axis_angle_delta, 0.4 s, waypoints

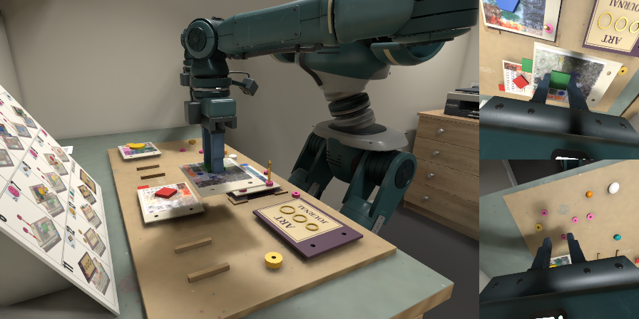R 366 -258 943, 0 -1 -100, 0 100 -1, 30. L 481 172 917, 1 0 -100, 3 100 0, 33. Base. Camera 664 649 1097, -42 -85 -32, -90 45 -1

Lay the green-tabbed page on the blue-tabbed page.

left position: -9.0 -12.3 0.5; rotation: -0.19 0.60 0.78 0.6; gripper: 2.1
base: 0.0 0.0 0.0
